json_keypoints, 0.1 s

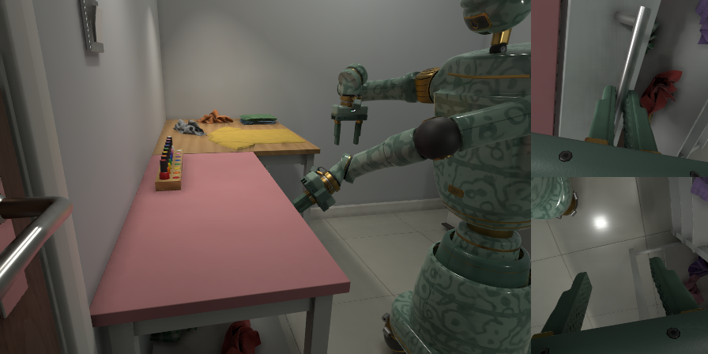R 396 -260 896, 0 0 -100, 100 0 0, 60. L 639 -81 732, 81 0 -59, -59 0 -81, 10. Base. Camera 914 760 1132, -21 -92 -32, -98 22 2
{"right": {"points": [396.1, -260.2, 1016.3, 356.0, -259.7, 896.2, 436.4, -259.6, 896.3]}, "left": {"points": [542.2, -81.3, 802.5, 630.3, -81.5, 719.7, 647.8, -81.5, 743.7]}, "base": [0.0, 0.0, 0.000]}

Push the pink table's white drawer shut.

{"right": {"points": [396.8, -260.4, 1015.8, 356.6, -259.9, 895.8, 437.0, -259.8, 895.8]}, "left": {"points": [552.1, -80.8, 803.1, 642.5, -80.6, 723.2, 657.6, -80.6, 744.6]}, "base": [-0.1, 0.0, 0.000]}
